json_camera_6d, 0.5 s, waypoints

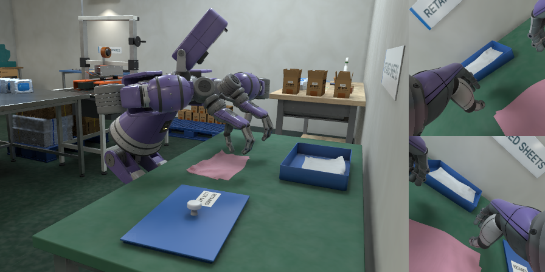R 112 42 1101, 8 98 19, 90 1 -43, 32, tips 15 23 124, 21 70 125, 4 70 125, -12 71 122. L 197 4 1268, 8 98 19, -91 0 42, 32, tips 15 -24 124, 21 -70 126, 4 -70 125, -12 -71 122. Base. Camera 386, 3 -97 -24
{"right": {"position": [0.112, 0.042, 1.101], "rotation": [0.424, -0.203, 0.883, 0.902, 0.010, -0.431], "gripper": 0.032, "thumb": [0.015, 0.023, 0.124], "index": [0.021, 0.070, 0.125], "middle": [0.004, 0.070, 0.125], "ring": [-0.012, 0.071, 0.122]}, "left": {"position": [0.197, 0.004, 1.268], "rotation": [-0.413, 0.205, -0.887, -0.907, -0.004, 0.421], "gripper": 0.032, "thumb": [0.015, -0.024, 0.124], "index": [0.021, -0.070, 0.126], "middle": [0.004, -0.070, 0.125], "ring": [-0.012, -0.071, 0.122]}, "base": [0.000, 0.000, 0.000]}

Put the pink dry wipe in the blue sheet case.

{"right": {"position": [-0.028, 0.064, 1.129], "rotation": [0.418, -0.206, 0.885, 0.908, 0.070, -0.412], "gripper": 0.032, "thumb": [0.015, 0.023, 0.124], "index": [0.021, 0.071, 0.125], "middle": [0.004, 0.070, 0.125], "ring": [-0.012, 0.071, 0.122]}, "left": {"position": [0.060, 0.025, 1.295], "rotation": [-0.413, 0.209, -0.887, -0.911, -0.069, 0.408], "gripper": 0.032, "thumb": [0.015, -0.023, 0.124], "index": [0.021, -0.070, 0.125], "middle": [0.004, -0.070, 0.125], "ring": [-0.012, -0.071, 0.122]}, "base": [0.000, 0.000, 0.000]}
